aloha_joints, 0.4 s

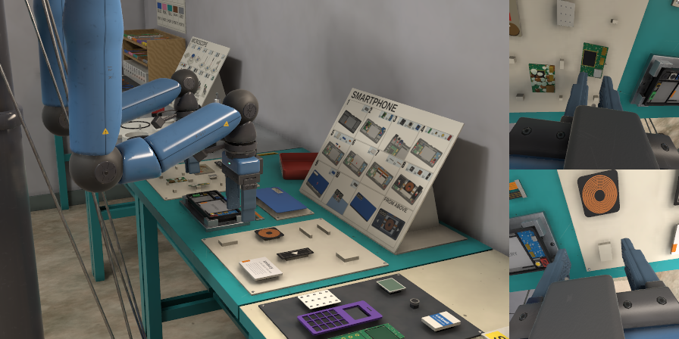R joints -9 -12 121 0 -110 9, 350 -172 67, -1 0 -100, 0 -100 0, 70. L joints 4 -10 116 12 -106 -1, 368 192 51, 0 -19 -98, -1 -98 19, 19. Torso joints 702. Base. Camera -170 -1396 585, 39 87 -31, 91 -41 0
[0.066, -0.177, 2.026, 0.202, -1.855, -0.022, 0.20, -0.161, -0.203, 2.113, 0.001, -1.915, 0.161, 0.74, 0.702, 0.000, 0.000, 0.000]

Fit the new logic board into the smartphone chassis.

[0.054, -0.166, 1.972, 0.240, -1.810, -0.009, 0.20, -0.160, -0.203, 2.112, 0.001, -1.915, 0.161, 0.74, 0.702, 0.000, 0.000, 0.000]
